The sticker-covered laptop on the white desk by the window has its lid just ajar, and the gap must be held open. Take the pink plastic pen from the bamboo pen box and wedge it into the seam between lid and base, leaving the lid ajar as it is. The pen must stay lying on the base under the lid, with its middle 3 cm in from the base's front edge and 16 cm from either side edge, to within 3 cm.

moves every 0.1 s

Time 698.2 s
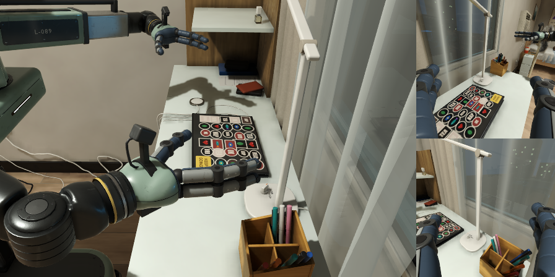C534 R505574347576507564565489425126t500425646i512574647m488574647e436567318 L486581485554507416416498446126t500575645i512426647m488426647e436573518

Rt500501500i500499500m500499500 L500499500
R501500500499500501500t500512500i500488500m500488500
R502501501498501504500
R504503502497501508500t500510499i500490499m500490499
R507506505495502513500t500507499i500490499m500490499
R510509506492503517500t500506500i500489500m500489500
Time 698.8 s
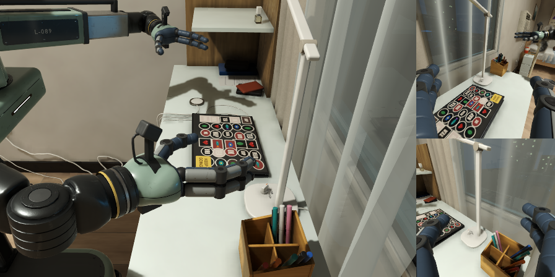C534 R507575347576515563565492424103t500439645i512559647m488559647e437564319 L486581485554507416416498446126t500575645i512426647m488426647e436573518

R512510508490504520500t500506500i500488500m500488500
R513512508488505521500t500506500i500488500m500488500
R513512510487507520500t500507500i500488500m500488500
R514513510486508519500t500508500i500488500m500488500
R514514511485509517500t500509500i500488500m500488500
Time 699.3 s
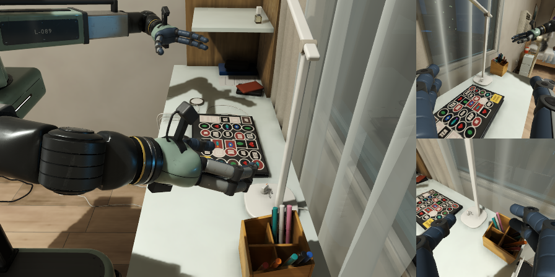C534 R512581351572546552560497420075t500449646i512541647m488541647e444554326 L486581485554507416416498446126t500575645i512426647m488426647e436573518

R515515511483510516500t500509500i500488500m500488500
R515515512482511514500t500509500i500488500m500488500
R516516513481512511500t500509500i500488500m500488500
R516517513480512508500t500511500i500490500m500490500
R517519514478512504500t500512500i500495500m500495500
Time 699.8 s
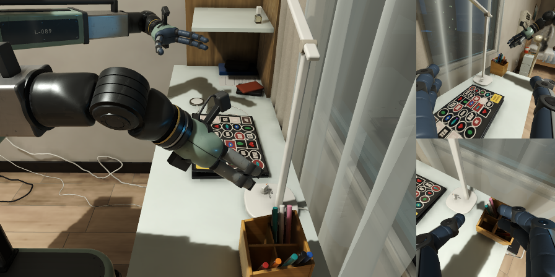C534 R518589355567569527549487414044t500463646i512524647m488524647e453549342 L486581485554507416416498446126t500575645i512426647m488426647e436573518

R517520514478511501500t500512500i500496500m500496500
R518521514478510496500t500512500i500498500m500498500
R518522514478508493500t500506498i500493498m500493498
R518523513479505489500t500505500i500499500m500499500
R518523512480502486500t500508498i500495499m500495499
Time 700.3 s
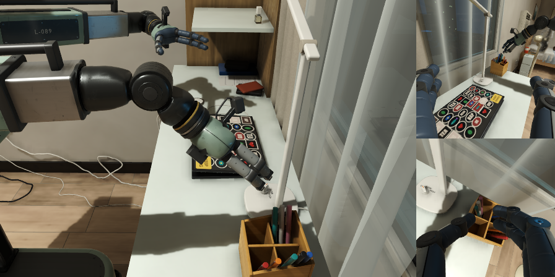C534 R526598361572570495535458417024t500477645i512518646m488518646e457556362 L486581485554507416416498446126t500575645i512426647m488426647e436573518

R518523510481499484500t500514495i500491497m500491497
R518522509483495483500t500499501i500502501m500502501
R517521508486492483500t500495502
R516519506489490483500i500507502m500507502
R513516504491490486500
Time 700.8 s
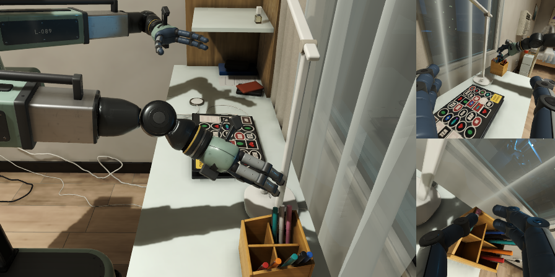C534 R534607364587548486527432431022t500480645i512519647m488519647e457574369 L486581485554507416416498446126t500575645i512426647m488426647e436573518

R509512502494492490500
R505507501496495494500
hold
hold
R500499499500499500500
